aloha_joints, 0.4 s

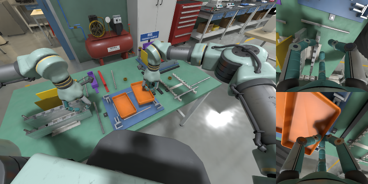R joints 98 5 -106 74 -103 92 -82, 537 31 887, -3 3 -100, 52 -85 -4, 0, tips 0 -10 146, 5 3 146, -5 3 145. L joints 97 77 -91 137 -121 111 -73, 324 338 925, 2 -3 -100, -11 -99 2, 38, tips 0 28 147, 23 -13 146, -23 -13 146. Torso joints 311. Base. Camera 102 18 1343, 65 13 -75, 19 -98 0
[1.692, 1.349, -1.592, 2.390, -2.116, 1.932, -1.270, 0.27, 0.000, 0.028, 0.147, 0.023, -0.013, 0.146, -0.023, -0.013, 0.146, 1.706, 0.084, -1.842, 1.288, -1.802, 1.599, -1.438, 0.00, 0.000, -0.010, 0.146, 0.005, 0.003, 0.146, -0.005, 0.003, 0.145, 0.311, 0.000, 0.000, 0.000]

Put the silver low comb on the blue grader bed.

[1.672, 1.714, -1.639, 2.363, -2.197, 1.949, -2.356, 0.27, 0.000, 0.028, 0.147, 0.023, -0.013, 0.146, -0.024, -0.013, 0.146, 1.670, 0.057, -1.847, 1.285, -1.803, 1.562, -1.537, 0.16, 0.000, 0.011, 0.132, -0.021, -0.012, 0.123, 0.020, -0.012, 0.123, 0.311, 0.000, 0.000, 0.000]
